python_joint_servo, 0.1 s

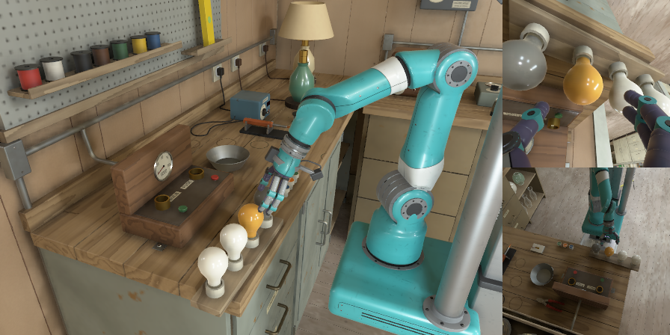R joints -28 -12 127 -11 44 -101, 349 151 1031, 41 22 -89, -46 89 0, 77, tips 0 -46 122, 10 45 123, -10 45 123. Torso joints 503. Camera 89 834 1500, 35 -81 -47, -92 -39 0
arm.servo_j([-0.481, -0.213, 2.219, -0.196, 0.761, -1.765])
arm.gripper.move(0.077)
arm.move_thumb(0.000, -0.046, 0.122)
arm.move_index(0.010, 0.045, 0.123)
arm.move_middle(-0.010, 0.045, 0.123)
torso.move(0.503)

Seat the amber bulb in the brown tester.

arm.servo_j([-0.475, -0.201, 2.224, -0.199, 0.748, -1.752])
arm.move_thumb(0.000, -0.047, 0.122)
